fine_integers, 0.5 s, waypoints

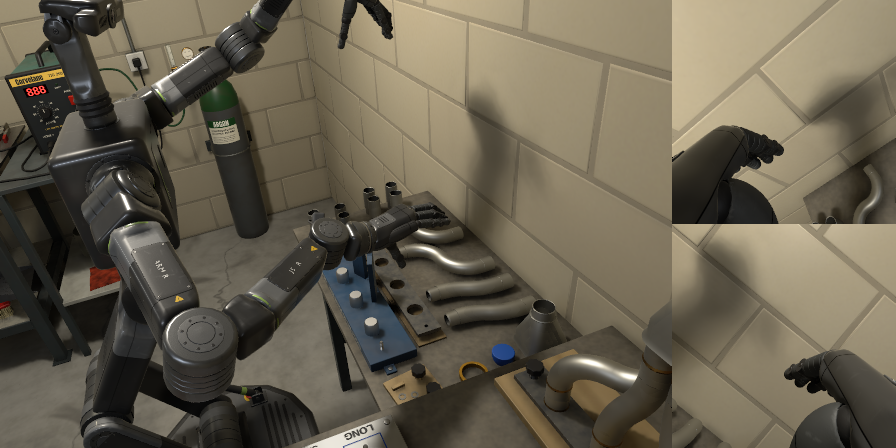R 523 -287 284, 61 10 -79, 77 15 62, 96, tips 15 -12 123, 21 106 124, 4 106 125, -13 107 122, -28 104 102. L 589 103 592, 0 0 -100, -100 0 0, 96, tips 15 12 123, 21 -106 124, 4 -106 125, -13 -107 122, -28 -104 102. Base. Camera 181 -1060 876, 19 82 -53, 94 -31 -13
52260,-28675,28352,16736,20144,6840,9600,1500,-1206,12306,2111,10566,12424,396,10634,12532,-1254,10672,12162,-2815,10438,10221,58917,10285,59250,22200,-22200,-77,9600,1509,1200,12309,2108,-10565,12424,399,-10619,12530,-1252,-10690,12154,-2813,-10438,10221,0,0,0

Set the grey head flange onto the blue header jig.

51581,-29001,27364,17735,20068,6912,9600,1492,-1200,12307,2112,10562,12425,393,10631,12533,-1256,10666,12164,-2816,10434,10224,58928,10301,59253,22193,-22190,-88,9600,1509,1200,12309,2108,-10565,12424,399,-10619,12530,-1252,-10690,12154,-2813,-10438,10221,6,1,2
